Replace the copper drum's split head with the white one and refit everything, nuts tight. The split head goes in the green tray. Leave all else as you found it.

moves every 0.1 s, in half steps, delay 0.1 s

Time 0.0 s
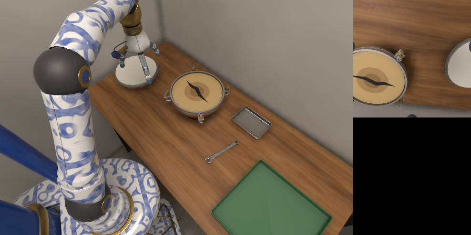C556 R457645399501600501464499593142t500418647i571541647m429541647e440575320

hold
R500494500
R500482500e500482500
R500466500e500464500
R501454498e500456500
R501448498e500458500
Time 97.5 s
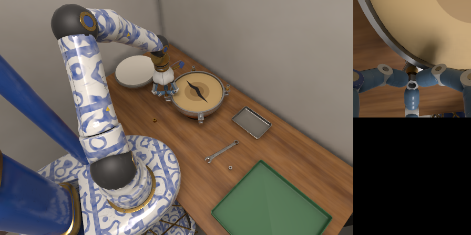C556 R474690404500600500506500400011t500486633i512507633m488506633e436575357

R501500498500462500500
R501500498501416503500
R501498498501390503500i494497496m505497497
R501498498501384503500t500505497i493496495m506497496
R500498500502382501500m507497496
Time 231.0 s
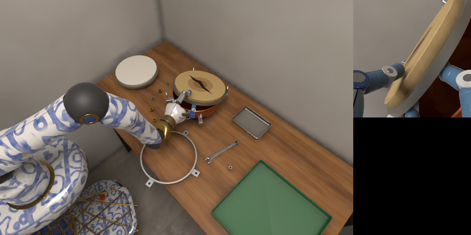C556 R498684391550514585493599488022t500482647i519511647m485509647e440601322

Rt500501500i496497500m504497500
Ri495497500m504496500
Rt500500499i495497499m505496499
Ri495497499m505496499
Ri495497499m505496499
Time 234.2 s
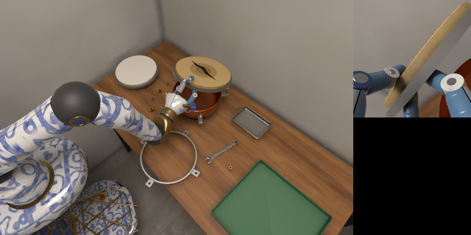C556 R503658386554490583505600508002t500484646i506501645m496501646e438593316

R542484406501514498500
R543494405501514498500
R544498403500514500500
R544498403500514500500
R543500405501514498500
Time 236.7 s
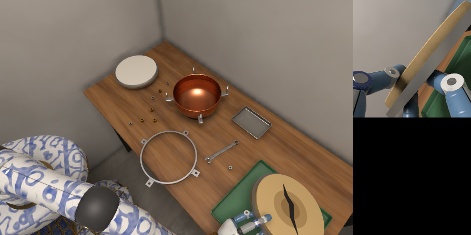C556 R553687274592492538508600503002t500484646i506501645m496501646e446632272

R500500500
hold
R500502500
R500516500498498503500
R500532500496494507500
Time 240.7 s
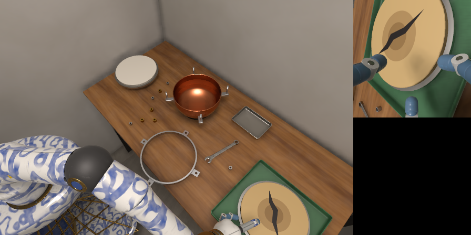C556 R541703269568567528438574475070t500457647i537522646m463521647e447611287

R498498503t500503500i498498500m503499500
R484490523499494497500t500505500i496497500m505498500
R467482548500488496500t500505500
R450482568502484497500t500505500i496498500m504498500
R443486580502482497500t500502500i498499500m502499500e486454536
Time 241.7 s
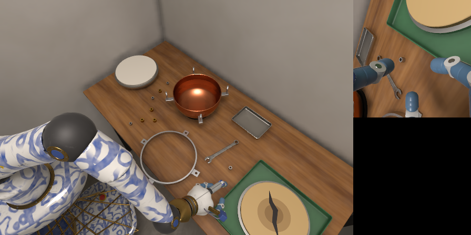C556 R519698300564563545449578463048t500468646i529516646m472516646e441595297

R438498589504480498500e487480534
R438498589504480498500e487482537
R438498589504480498500e488484532
R439498587504480498500e489486531
R439498587504478498500
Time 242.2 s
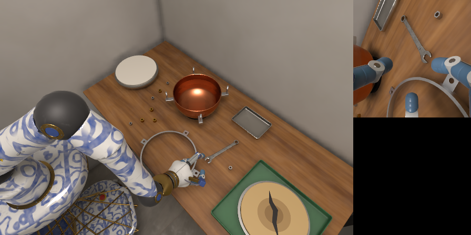C556 R502698325556560557459580457054t500465647i530518646m469517647e437589306

R439500587504480498500
R437502586505480499500
R439500587505480499500
R439500587504480498500
R439502587504480498500
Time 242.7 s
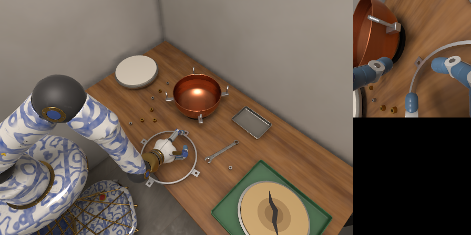C556 R485698349546556569469583453055t500465647i530518646m469517647e435586315

R440502585505480499500e489502542
R439502587504480500500
R439502587503480499500
R438504584504482498500
R438506584505482499500
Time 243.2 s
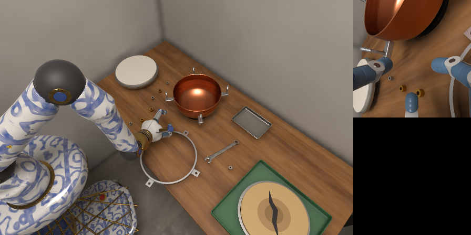C556 R468698374533553578480585451055t500465647i530518646m469517647e431587326

R440504585505480499500
R439504587505480499500
R437506586504480500500
R440508585504482500500
R440510585505482499500
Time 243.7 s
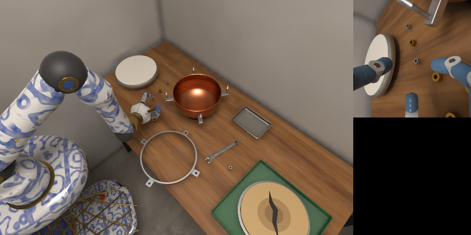C556 R451700398518549585489587452055t500465647i530518646m469517647e428590337

R437510586505480499500
R438512584504482500500
R441516584504482500500e481528547
R443524580504482500500
R448534571504482500500
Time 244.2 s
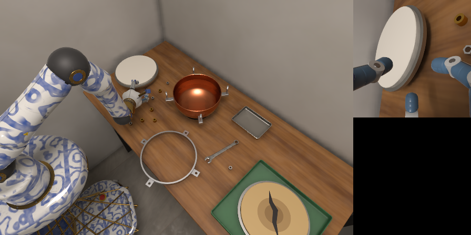C556 R433705424501545589499589455055t500465647i530518646m469517647e423599351

R467544543503488499500
R488546516
R496530502
hold
R501500498
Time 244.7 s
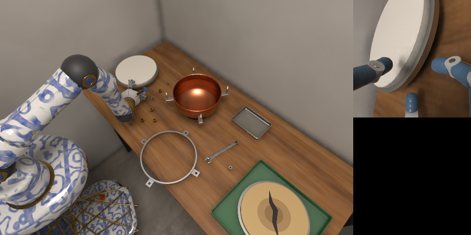C556 R428714431496544590502590456055t500465647i530518646m469517647e424609356

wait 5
R502498501
hold
R500500500
hold
R499506506502500501500
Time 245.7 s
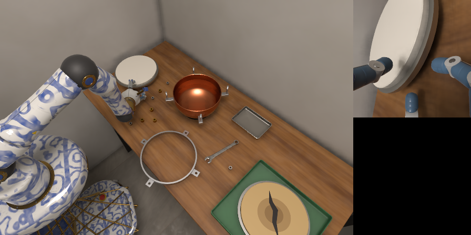C556 R429714431496544590502590456055t500465647i530518646m469517647e424609356

R495518516506500501500
R494520529507500500500
R496510537
R497500540504500500500
R497494536509500501500
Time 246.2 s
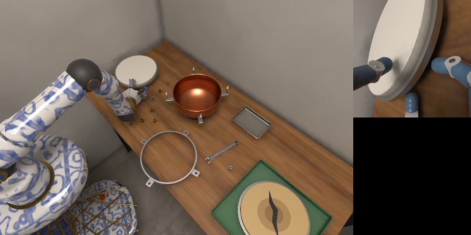C556 R428717437496541591502591459055t500465647i530518646m469517647e424614358

R500482523518502501500
R500470507530502501500
R500464496538500502500
R501464494541500501500e518542490
R503474495531502502500t500506500i496497500m505498500
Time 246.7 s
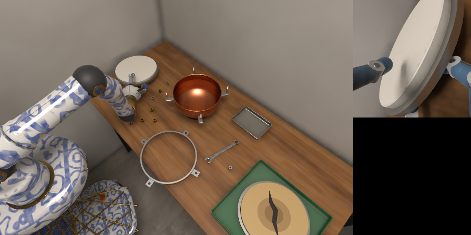C556 R427710442496517598501599483055t500464647i530518647m469518647e427623357

R502488497516500500500
Rt500506500i496497500m505497500
Rt500506500i496497500m505497500
Rt500505500i496497500m505497500
Rt500506500i496497500m505497500
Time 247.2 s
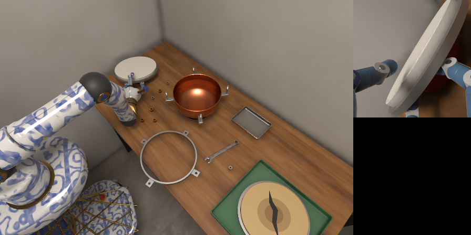C556 R428707442496507600500600493041t500473647i526515647m475515647e428626357

Rt500506500i496497500m505497500
Rt500505500i495497500m505497500
Rt500506500i495497500m505497500
Rt500505500i495497500m505497500
Rt500506500i495497500m505497500
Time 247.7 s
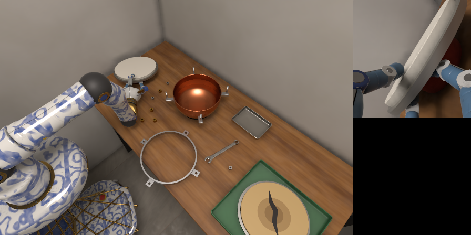C556 R428707442496507600500600493025t500482647i519511647m482511647e428626357

Rt500500499i495497499m506496499
Ri494496499m506496499
Rm506495499
Ri495496500m505496500
Rt500501500i496497500m505496500
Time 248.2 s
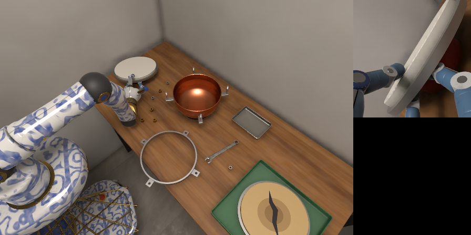C556 R428707442496507600500600493017t500481647i513509647m488508647e428626357

Rt500501500i495496500m506496499
Ri494496499m506496499
Ri494496499m505496499
Ri494496499
Rt500506498i496496497m505496497
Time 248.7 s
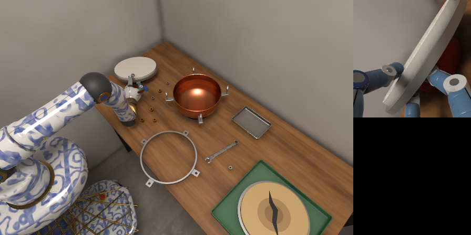C556 R428707442496507600500600493010t500479648i508506648m493505648e428626357

Rt500511496i490493493m511493493
Rt500515493i485490489m517490488
Rt500516493i484490489m517490488
Rm517490488
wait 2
R500482500504500500500
R500460504509500501500
R500440507513500501500
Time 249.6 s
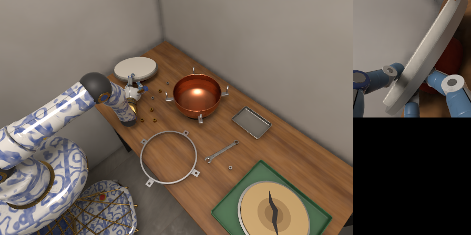C556 R428704442496504600500600496005t500481647i506503646m495502646e428625356

R500424507518500501500
R501406505516500500500
R502394504513502501500e492426486
R509392496509506501500e488418481
R519396488504510500500e489416472
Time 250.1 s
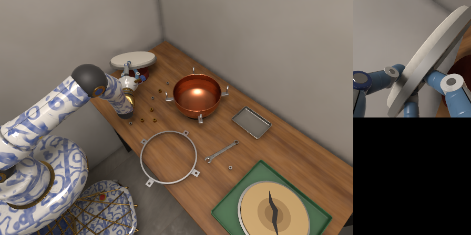C556 R428683443497492600500600508002t500483647i506501645m496501646e428613353

R541408471503514499500e493422461
R561424457503518499500e499434455
R573440448503518499500e502448454
R578452444503518499500
R581462441503518499500
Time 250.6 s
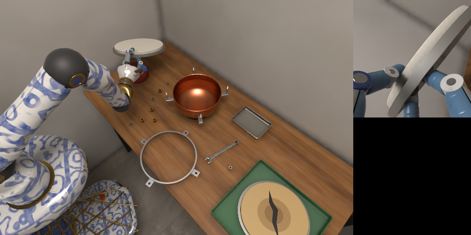C556 R441660434511490599501600510002t500483647i506501645m496501646e426592343

R585470439503518499500
R586476437502518501500
R586482437502518501500
R585486436503518499500
R587492436501518498500
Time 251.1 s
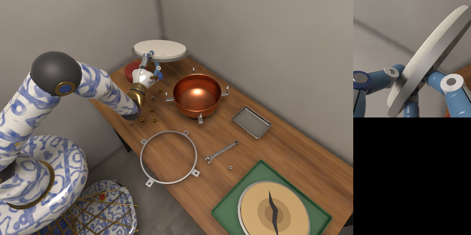C556 R464652417528489595503599510002t500483647i506501645m496501646e428586331

R586496437501518498500
R586500437503518499500e515508479
R587506436502518501500
R582516440500518500500
R560536454501516498500
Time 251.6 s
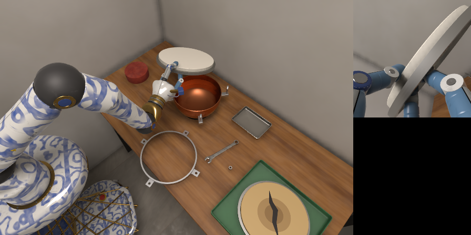C556 R491652397545489589505599510002t500483647i506501645m496501646e434588321

R536556470503510499500
R517558487502506501500
R505548496
R498526499
hold
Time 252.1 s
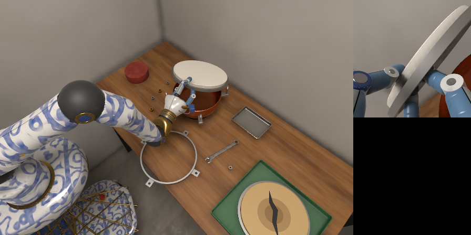C556 R499664391550488586506599510002t500483647i506501645m496501646e440598321

hold
hold
R498518496500498500500
R497538493500496500500
R497546493496496502500
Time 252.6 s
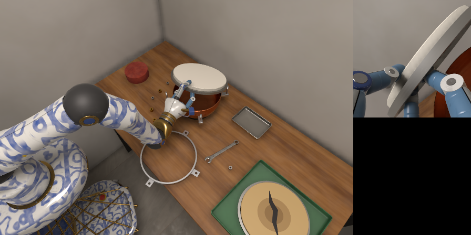C556 R498668391550489586505599510002t500483647i506501645m496501646e441600321

R494548494492498505500
R493548491487500506500
R494550490483500509500e499504509
R493544489482500510500e496498511
R491538488482500510500m515492490
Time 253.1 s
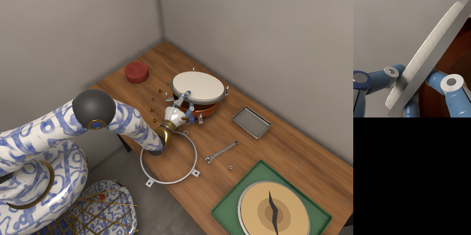C556 R497682389549501587499600500003t500483647i506502646m496501646e443606322

R493522491489500507500t500506496i494498495m506497495
Rt500493499i511507500m488507500
R500500500496500502500t500484500i523513501m477513500
Rt500483501i525514501m473515501
Rm476513500
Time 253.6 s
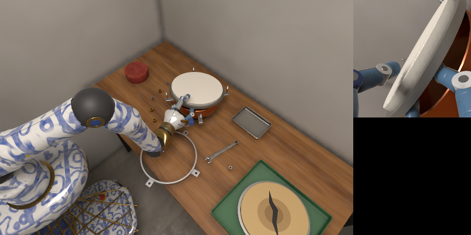C556 R496686387549508587495600493032t500471646i520511646m482511646e442605323

Rt500496500i507504500m483509499
Rm489505499
R498500499
R493496491493502503500m498500500
R489494484484502507500m501498500
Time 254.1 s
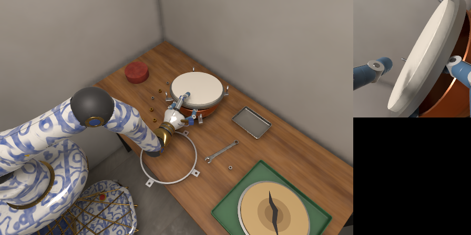C556 R496686386550511586494599491062t500464647i531518647m461523645e441603323

R488498481483502509500m503497501
R490506482486502508500m504496501
R491512483490500506500m505496501
R492514486493500503500i499499500m505497500
R494520490m504498500
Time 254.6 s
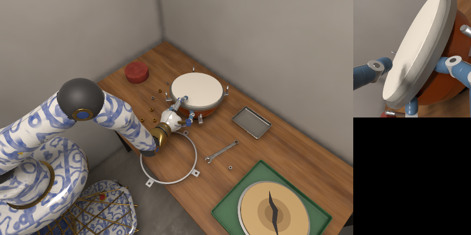C556 R493688382550523584488597480058t500464647i531518647m466519647e439597322

R498524496m503499500
R499524497m503499500
R498524499
R500524500m502499500
R499522497
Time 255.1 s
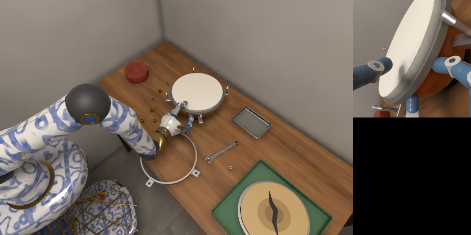C556 R492695381550524584488597479055t500464647i530518647m469518647e441602323

R495516492
R492508486
R490504482m500499500
R488500481m499500500
R487496478
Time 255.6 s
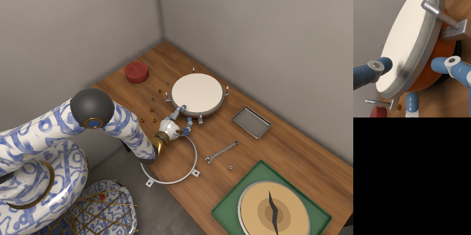C556 R491698378550524583488597479054t500464647i530518647m470517647e442605322

R489496479
R494498487
hold
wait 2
Rt500498501i502501501m498501501
Rt500487503i512507503m488507503
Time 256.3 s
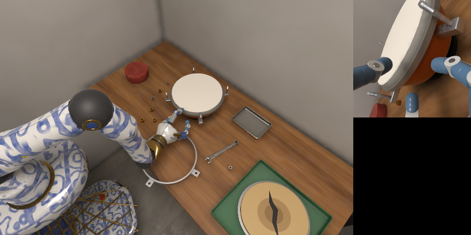C556 R489697374550524583488597479055t500464647i531518647m469518647e442604320

Rt500471503i526515503m474515503
Rt500464501i533519500m467519500
Rt500471498i529517497m471517497
Rt500483497m483510496
Rt500490497
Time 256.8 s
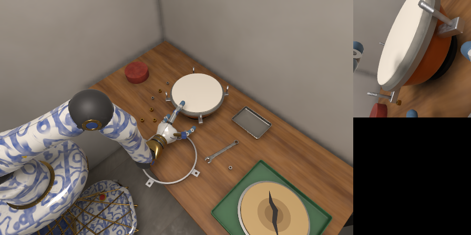C556 R489697375550524583488597479141t500422648i569540648m431540648e442604320

Rt500494498
Rt500497499
R500488500t500511500i496497500m504497500
R500466500t500514500i491494500m510494500
R500444500i491495500m510494500e477450503
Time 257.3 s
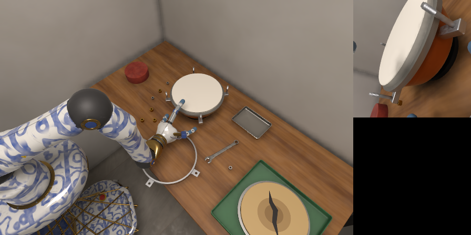C556 R489695375550524583488597479139t500424647i568539647m432539647e442603320

R500428500t500507499i492495499m509495499
R501420503t500506500i492495499m509495500
R502420501t500505500i491495499m510494500
R502430501500498500500t500506500i490495500m511494500
R500448500t500506500i489494500m510494500
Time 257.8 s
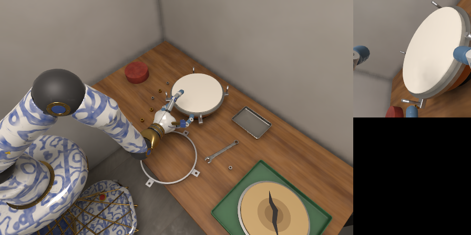C556 R489675375550524583488597479107t500436647i553530646m448530647e433586318

R500468500t500507500i489494500m510494500
R502486501500500500500t500508500i490494500m510494498
R502496501t500508500i490494495m510494494
Rt500508500i490494491m510494490
Rt500508500i489494488m511494488
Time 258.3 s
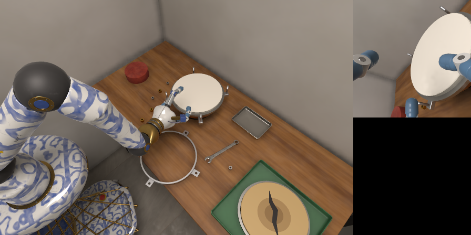C556 R489670375549524583488597479074t500448647i537521644m464520643e429580317

Rt500510496i489494491m510494492
R496500502498496496500t500512492i490494495m510495496
R491500511494490490500t500512489i491495498m509495499
R485502521491480483500t500512490m505497499e505506499
R476502528488470474500t500510493i495497499m505497499e510510492
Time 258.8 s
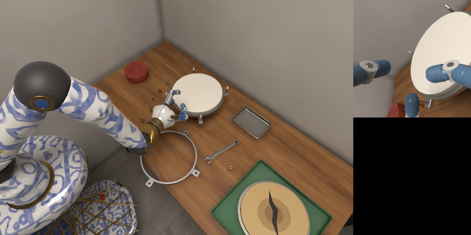C556 R487670377546524585494597476039t500466637i521512633m479512633e429580318

R467502532485460463500t500507497i496498500e511510490
R460504536484450453500t500505499i497498500e515514490
R453508535483442446500t500505500e516518489
R447512527485436435500t500505500e517518487
R442516519487430425500t500502500i499499499m501500500e518520485
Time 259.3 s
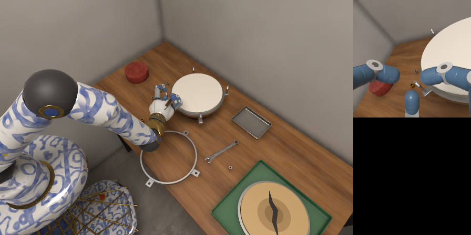C556 R476671386515526595546583470025t500477632i517510633m483510632e432583315

R445522507489424417500t500503498i495497497m504498498e519522483
R449528493495418411500t500503500i500501500m500500501e520526482
R456536476500414407500t500502499i498499499m502498499e521526480
R468542460503410402500t500501501i503502501m498501501e519526479
R485548447507408402500i502501501m499501501e519528479
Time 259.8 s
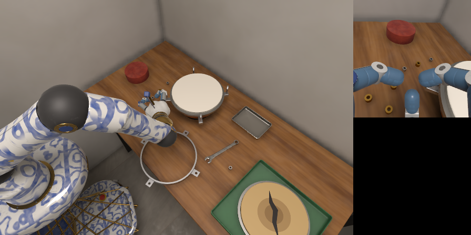C556 R461680385470540587595517525019t500481632i514509631m485508632e437589310

R504554435508404405500e519530479
R523554425510404408500e517528480
R541552420510406413500e515526479
R556550414509408419500e513524478
R569546411505408426500e512524479
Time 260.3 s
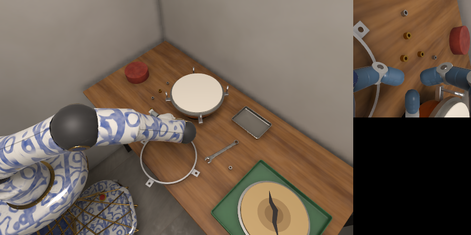C556 R467696362454573550512449585022t500481632i516510632m484510633e443598302

R578538412500414433500e510520483
R582530416498422441500e507516484
R581522423496428449500e506516485
R578514428492436455500e505514487
R568508436489446463500e504510486
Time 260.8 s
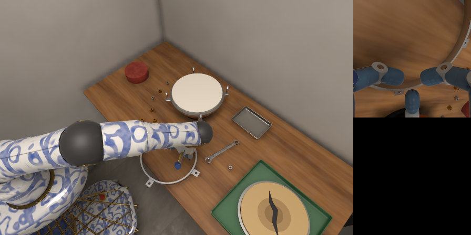C556 R489704339472594520430465563022t500481632i516510632m484510633e445603297

R558504446491456472500e503508490
R545500459492468479500e505506496
R533500473492478486500
R516500484495488492500
hold
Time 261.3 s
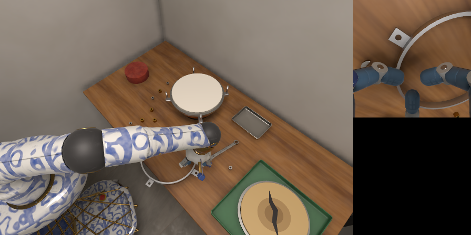C556 R501705329484598508411482542022t500481632i516510632m484510633e446605295

R501498498
hold
hold
R499522502
R496544502501498498500
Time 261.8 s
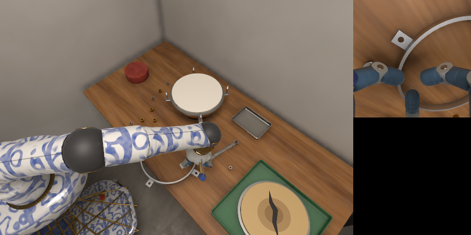C556 R501706329484598507411482542022t500481632i516510632m484510633e446606295

R497548501
R500538500
R500522500
hold
hold
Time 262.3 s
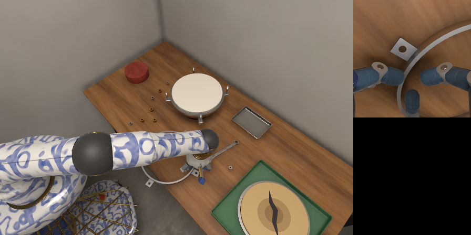C556 R501715329484598508410483541022t500481632i516510632m484510633e447611296

hold
R497512501
R496526502
R496532502499502502500
R499530502
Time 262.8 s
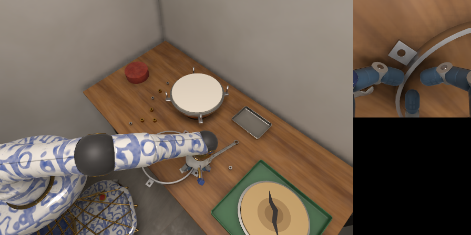C556 R500718329484598507410483541022t500481632i516510632m484510633e448613296

R497526501
R500520500t500503500i498499500m502498500
Rt500505500i496497500m504497500
R499504497m504497500
Rt500504501i496497500m505497500
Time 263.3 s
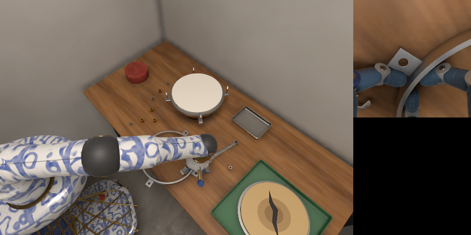C556 R500723329484598507411482541016t500485632i514508633m486508633e449617297

R501500498t500503501i496497500m505497500
R503500499t500504500i496497500m505497499
R503500499t500499500i495497500m505496499
Ri495496499m505496499
Ri495496499m505496499
